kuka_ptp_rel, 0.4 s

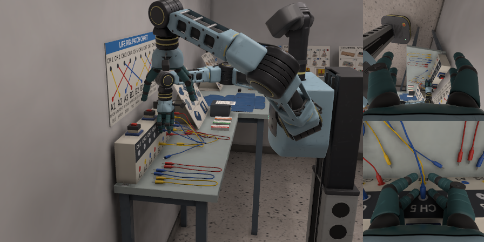R joints 95 50 -94 84 94 -90 -50, 536 -282 116, -1 0 -100, 11 99 0, 18, tips 19 -18 131, 19 16 131, -19 17 131, -19 -17 131. L joints 151 49 -123 82 -45 105 36, 440 273 403, 2 -20 -98, 100 8 0, 112, tips 19 66 131, 19 -66 131, -19 -66 131, -19 66 131. Torso joints 697. Base. Camera 289 1290 638, 11 -95 -29, -99 -11 -1

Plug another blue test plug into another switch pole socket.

R: PTP_REL {A1 1.09, A2 1.17, A3 0.57, A4 2.16, A5 0.49, A6 -1.45, A7 0.05}
R: GRIP(22.0)
R: SET_middle({middle_x 0.0, middle_y -1.5, middle_z 0.7})
R: SET_ring({ring_x 0.0, ring_y 1.0, ring_z -0.3})
L: PTP_REL {A1 0.03, A2 0.04, A3 0.00, A4 0.05, A5 0.00, A6 0.00, A7 0.03}
